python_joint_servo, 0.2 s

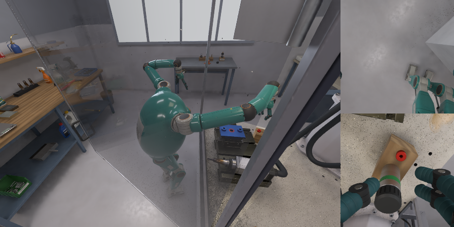R joints 117 53 -84 55 100 -91 -49, 650 -248 1062, 12 -3 -99, 24 97 0, 40, tips 0 -29 146, 12 28 146, -12 28 147. L joints 113 129 -67 143 -66 92 -31, 273 374 1081, 22 7 -97, 30 -95 0, 126, tips 0 75 145, 12 -74 147, -12 -74 147. Torso joints 445. Base. Camera -197 -799 1727, 22 76 -62, 95 -31 -4
right.servo_j([2.038, 0.920, -1.472, 0.961, 1.751, -1.596, -0.849])
right.gripper.move(0.040)
right.move_thumb(0.000, -0.029, 0.146)
right.move_index(0.012, 0.028, 0.146)
right.move_middle(-0.012, 0.028, 0.147)
left.servo_j([1.975, 2.253, -1.165, 2.500, -1.151, 1.602, -0.536])
left.gripper.move(0.126)
left.move_thumb(0.000, 0.075, 0.145)
left.move_index(0.012, -0.074, 0.147)
left.move_middle(-0.012, -0.074, 0.147)
torso.move(0.445)
base.move(0.000, 0.000, 0.000)

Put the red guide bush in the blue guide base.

right.servo_j([2.030, 0.797, -1.468, 0.756, 1.729, -1.591, -0.935])
right.move_index(0.012, 0.029, 0.146)
right.move_middle(-0.012, 0.029, 0.147)
left.servo_j([1.975, 2.254, -1.165, 2.502, -1.149, 1.602, -0.536])
